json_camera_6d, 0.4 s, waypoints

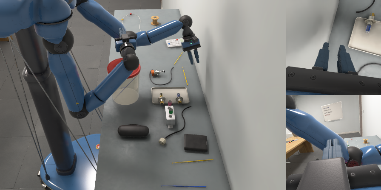R -103 -312 1391, -23 -75 62, 97 -15 17, 3. L 292 -190 1600, 28 92 28, -96 27 7, 23. Base. Camera 1096, 0 -75 -66
{"right": {"position": [-0.103, -0.312, 1.391], "rotation": [0.034, -0.641, -0.766, 0.974, -0.152, 0.170], "gripper": 0.003}, "left": {"position": [0.292, -0.190, 1.600], "rotation": [0.010, 0.285, -0.959, -0.961, 0.268, 0.070], "gripper": 0.023}, "base": [0.000, 0.000, 0.000]}

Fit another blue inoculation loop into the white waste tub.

{"right": {"position": [-0.106, -0.224, 1.477], "rotation": [-0.022, -0.811, -0.584, 0.974, -0.150, 0.172], "gripper": 0.000}, "left": {"position": [0.292, -0.190, 1.600], "rotation": [0.010, 0.285, -0.958, -0.961, 0.268, 0.070], "gripper": 0.024}, "base": [0.000, 0.000, 0.000]}
